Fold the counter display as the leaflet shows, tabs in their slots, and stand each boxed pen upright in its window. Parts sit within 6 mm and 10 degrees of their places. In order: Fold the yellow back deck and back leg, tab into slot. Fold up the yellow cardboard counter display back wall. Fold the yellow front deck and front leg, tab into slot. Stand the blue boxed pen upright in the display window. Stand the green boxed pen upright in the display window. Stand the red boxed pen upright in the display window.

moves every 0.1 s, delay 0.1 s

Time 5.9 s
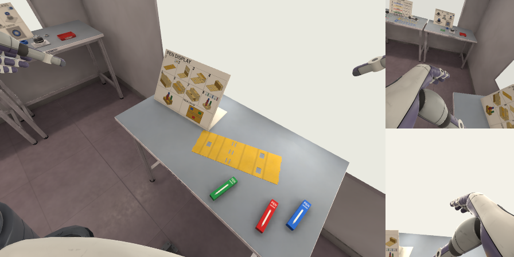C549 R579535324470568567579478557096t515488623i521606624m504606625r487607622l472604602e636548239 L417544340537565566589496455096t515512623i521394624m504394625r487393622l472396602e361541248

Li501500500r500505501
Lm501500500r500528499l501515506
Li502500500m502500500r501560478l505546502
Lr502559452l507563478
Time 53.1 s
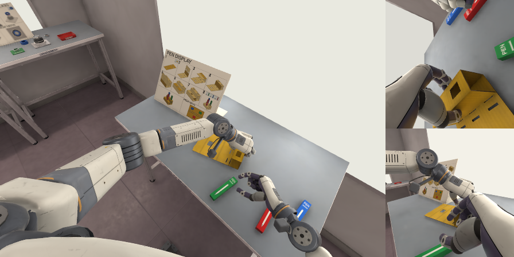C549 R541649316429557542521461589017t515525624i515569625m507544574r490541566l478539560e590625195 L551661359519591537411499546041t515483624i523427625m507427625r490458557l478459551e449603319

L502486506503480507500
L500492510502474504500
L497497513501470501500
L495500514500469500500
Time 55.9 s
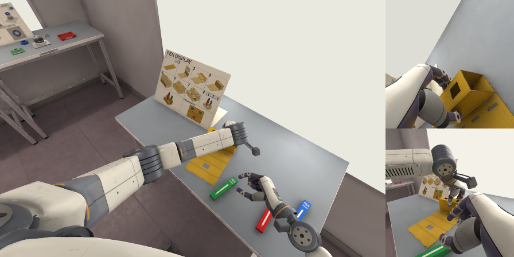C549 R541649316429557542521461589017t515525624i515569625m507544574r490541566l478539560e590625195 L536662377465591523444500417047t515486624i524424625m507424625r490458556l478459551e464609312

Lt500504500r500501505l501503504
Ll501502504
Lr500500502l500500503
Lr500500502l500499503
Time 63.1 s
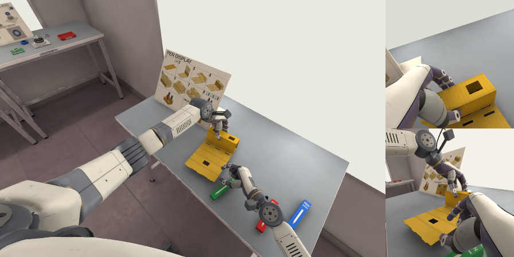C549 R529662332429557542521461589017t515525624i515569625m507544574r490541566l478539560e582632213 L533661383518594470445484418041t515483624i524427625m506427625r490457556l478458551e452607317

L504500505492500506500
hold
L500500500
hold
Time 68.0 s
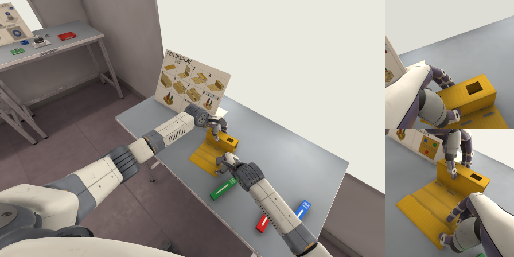C549 R526672345455589511528502596012t517528624i515565625m507544574r490541566l479539560e580629242 L531662381527595483444501417040t514482624i524427625m506426625r490457556l478458551e445611313

R500498499500499503500
R501494497498499505500t497503499 Lt508479496
R503487494498500508500t498501500
R505484489500500509500t499498501
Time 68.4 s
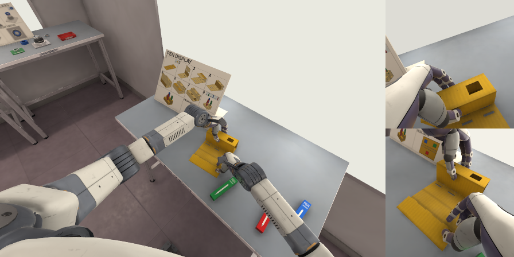C549 R526671344452587510527504596005t514535622i515565625m507544574r490541566l479539560e582629242 L531662381527595483444501417040t515482624i524427625m506427625r490457556l478458551e445611313

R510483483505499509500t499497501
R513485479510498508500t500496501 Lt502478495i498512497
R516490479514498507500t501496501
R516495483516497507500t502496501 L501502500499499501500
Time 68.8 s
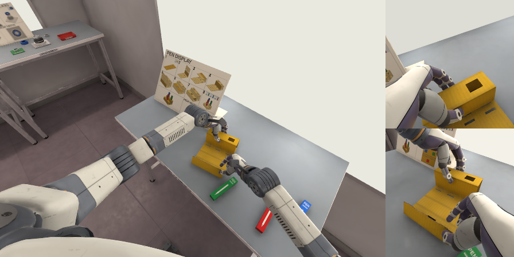C549 R529664338442581514526502597008t513532623i515565625m507544574r490541566l479539560e588628233 L531662380527595483444501417040t519483625i524427625m506428625r490457556l478458551e445611312

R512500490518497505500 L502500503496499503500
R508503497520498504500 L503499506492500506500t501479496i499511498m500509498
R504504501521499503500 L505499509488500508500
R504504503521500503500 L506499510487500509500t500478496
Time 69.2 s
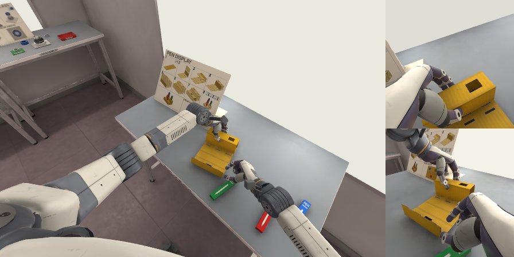C549 R533663334436571530523480595011t515528624i515565625m507544574r490541566l479539560e594627222 L532661381523595478445494417040t518483625i523427625m506428625r490457556l478458551e448609315

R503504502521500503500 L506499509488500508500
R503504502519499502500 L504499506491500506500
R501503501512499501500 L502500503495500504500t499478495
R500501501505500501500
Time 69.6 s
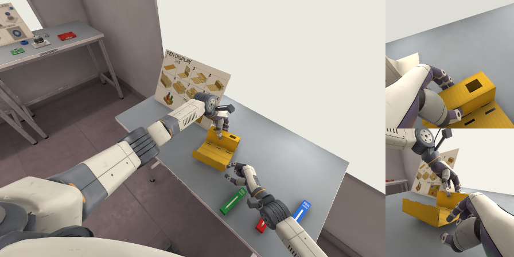C549 R535664335434558548523455586012t515528624i515565625m507544574r490541566l479539560e592628219 L533661384513592463446475419040t518483625i524427625m506428625r490457556l478458551e460600320

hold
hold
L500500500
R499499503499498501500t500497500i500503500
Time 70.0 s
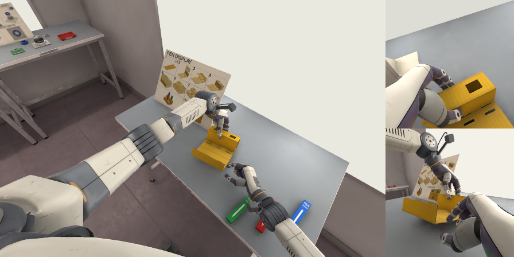C549 R535664336433555551524451584012t515528624i515565625m507544574r490541566l479539560e591628219 L533661384512592461447473420040t517483625i524427625m506428625r490457556l478458551e462598321

R497498507496496501500
R496498510495496501500
R492499510
R490500508
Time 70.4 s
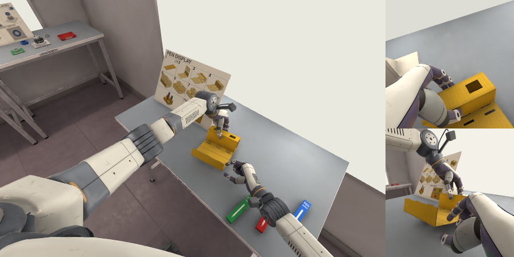C549 R533664338431556546521455587015t515526624i515568625m507544574r490541566l479539560e594626224 L533661384512592462447473420040t516483625i524427625m506428625r490457556l478458551e462598321

R490500506 Lt499479495
R493500504
hold
hold
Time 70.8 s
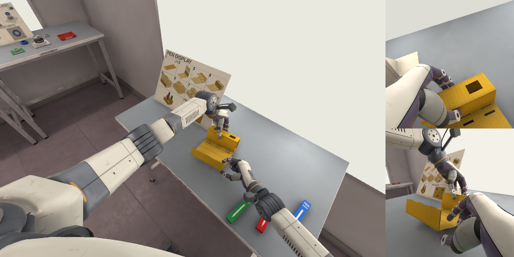C549 R530664340430556545521456587016t515525624i515568625m507544574r490541566l479539560e592627226 L533661384512592462447473420040t515483624i524427625m506427625r490457556l478458551e462598321

hold
R500500500501500500500t500505500i500496500
R500500500502500500500
R500500500503500500500t500505500i500496500
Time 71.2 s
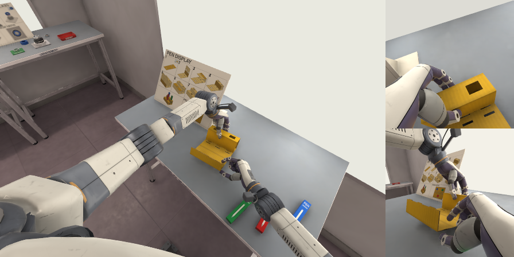C549 R530664340430556545521455587015t515526624i515568625m507544574r490541566l479539560e592627227 L533661384512592462447473420040t515483624i524427625m506427625r490457556l478458551e462598321

R500500499503500499500t500504500i500495500
R500500499503500499500t500504500
R500499500503500500500t500504500i500495500
Rt500504500i500495500
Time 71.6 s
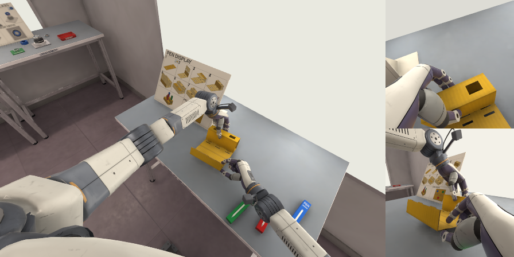C549 R530664340431555547520452585006t515532624i515562625m507544574r490541566l479539560e591628226 L533661384512592462447473420040t514483624i524427625m506427625r490457556l478458551e462598321

R500499500501500500500t500504500i501495500 Lt502478496i499510498
R500500500t500499500i501495500
R500500500499500500500i501495500
R500502501493500500500i500495500 L499500499503500498500
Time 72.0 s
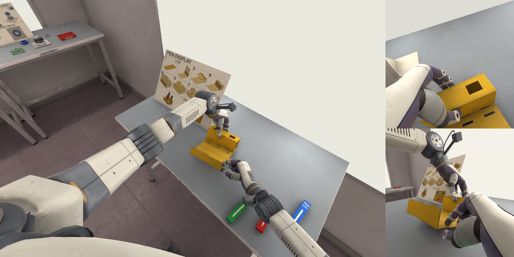C549 R530663340431554548520450584001t515534625i516556626m507544574r490541566l479539560e591628226 L533661384512592462447473420040t515483624i524427625m506427626r490457556l478458551e462598321

R500504502487500500500t500505499i500498499 L498500497505500496500
R500506502483501499500t501512497i501492496m500500498r500500499l500500499 L496501495507500495500
R499507502482502500500t502518495i503487494m500500497r500500497l500500497 L496501495507500495500
R500507503481507501500t502514496i502491495m500500497l501500497e489506501 L496502494508500495500
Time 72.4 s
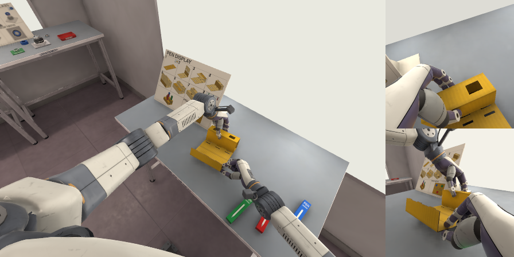C549 R530665340431560540520463591000t514533625i517552626m507544574r490541566l479539559e593627228 L533661383516593467446480419040t515483624i524427625m506427626r490457556l478458551e457603319

R501507504480514503500t503514496m500500497r500500497e472515494 L496503493508500494500
R502507504478518504500t503516495i500492496m500500497r499500497l501501497e459519491 L496503492509500494500
R503506505479519505500t505519494i501490496m500500497e456517495 L496503492508500494500
R503503505481519507500t506521493i502490496m500500497r500500497e462512500 L498503495505500496500
